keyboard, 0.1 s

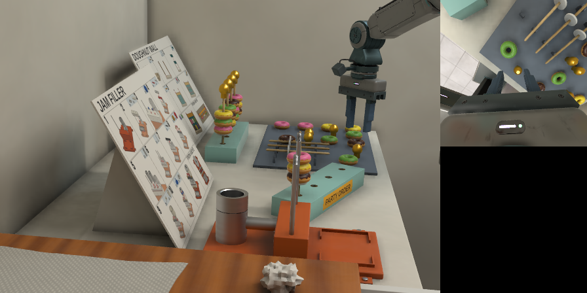R 355 386 1616, -3 100 -2, -64 0 77, 43. Base. Camera 485, 1 27 96, 100 -2 0

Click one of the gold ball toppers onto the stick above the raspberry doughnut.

> d1 f8 w3
